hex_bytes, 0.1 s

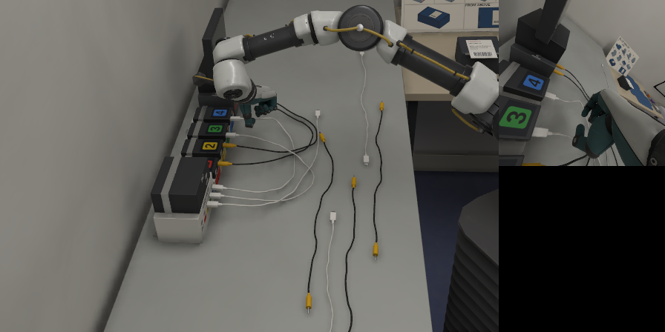R -53 889 1321, 6 100 5, 46 -7 89, 7, tips 18 31 106, 18 63 108, 7 44 74, -10 40 66, -21 39 59. Base. Camera 1815, -5 62 79, 100 8 0

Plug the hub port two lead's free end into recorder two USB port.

800800800800800800ECA8008008008008008008008008008008008008008008007E9796767
